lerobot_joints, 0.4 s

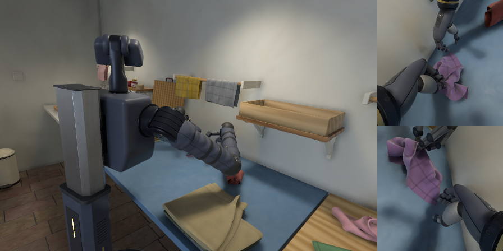R joints 46 32 -38 84 52 -68 -16, 645 -200 45, 9 -10 -99, 75 67 0, 36, tips 15 21 125, 21 72 125, 4 72 126, -13 73 122, -27 75 109. L joints 67 17 -68 79 61 -62 7, 614 -29 89, 1 0 -100, -65 76 -1, 0, tips 14 -38 126, 22 -51 126, 3 -52 126, -13 -47 121, -27 -48 110. Torso joints 657. Base. Camera -486 -649 556, 82 50 -27, 53 -84 5
{"right_j1.pos": 46.1, "right_j2.pos": 32.4, "right_j3.pos": -38.3, "right_j4.pos": 83.5, "right_j5.pos": 51.9, "right_j6.pos": -67.8, "right_j7.pos": -16.0, "right_grip.pos": 37, "right_thumb_x.pos": 14.8, "right_thumb_y.pos": 21.2, "right_thumb_z.pos": 124.5, "right_index_x.pos": 20.9, "right_index_y.pos": 72.1, "right_index_z.pos": 125.2, "right_middle_x.pos": 4.0, "right_middle_y.pos": 72.3, "right_middle_z.pos": 125.7, "right_ring_x.pos": -12.7, "right_ring_y.pos": 72.6, "right_ring_z.pos": 121.6, "right_little_x.pos": -27.4, "right_little_y.pos": 75.3, "right_little_z.pos": 109.1, "left_j1.pos": 67.5, "left_j2.pos": 17.1, "left_j3.pos": -68.3, "left_j4.pos": 79.3, "left_j5.pos": 60.8, "left_j6.pos": -62.5, "left_j7.pos": 7.5, "left_grip.pos": 0, "left_thumb_x.pos": 14.1, "left_thumb_y.pos": -38.0, "left_thumb_z.pos": 125.6, "left_index_x.pos": 22.0, "left_index_y.pos": -50.9, "left_index_z.pos": 125.9, "left_middle_x.pos": 2.6, "left_middle_y.pos": -52.3, "left_middle_z.pos": 126.3, "left_ring_x.pos": -12.5, "left_ring_y.pos": -47.2, "left_ring_z.pos": 121.2, "left_little_x.pos": -27.1, "left_little_y.pos": -48.4, "left_little_z.pos": 109.6, "t1.pos": 656.6, "forward.pos": 0.0, "left.pos": 0.0, "turn_left.pos": 0.0}

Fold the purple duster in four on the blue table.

{"right_j1.pos": 46.6, "right_j2.pos": 32.0, "right_j3.pos": -38.5, "right_j4.pos": 82.6, "right_j5.pos": 52.0, "right_j6.pos": -67.8, "right_j7.pos": -16.6, "right_grip.pos": 38, "right_thumb_x.pos": 14.6, "right_thumb_y.pos": 21.0, "right_thumb_z.pos": 124.5, "right_index_x.pos": 20.8, "right_index_y.pos": 72.2, "right_index_z.pos": 125.7, "right_middle_x.pos": 4.0, "right_middle_y.pos": 72.5, "right_middle_z.pos": 125.7, "right_ring_x.pos": -12.7, "right_ring_y.pos": 72.5, "right_ring_z.pos": 121.6, "right_little_x.pos": -27.4, "right_little_y.pos": 75.1, "right_little_z.pos": 109.1, "left_j1.pos": 68.3, "left_j2.pos": 18.2, "left_j3.pos": -69.4, "left_j4.pos": 80.6, "left_j5.pos": 61.8, "left_j6.pos": -62.6, "left_j7.pos": 9.1, "left_grip.pos": 0, "left_thumb_x.pos": 19.6, "left_thumb_y.pos": -77.0, "left_thumb_z.pos": 105.8, "left_index_x.pos": 19.2, "left_index_y.pos": -29.8, "left_index_z.pos": 116.5, "left_middle_x.pos": 4.6, "left_middle_y.pos": -40.6, "left_middle_z.pos": 120.4, "left_ring_x.pos": -12.5, "left_ring_y.pos": -47.2, "left_ring_z.pos": 121.2, "left_little_x.pos": -27.0, "left_little_y.pos": -48.4, "left_little_z.pos": 109.6, "t1.pos": 656.3, "forward.pos": 0.1, "left.pos": 0.0, "turn_left.pos": 0.0}
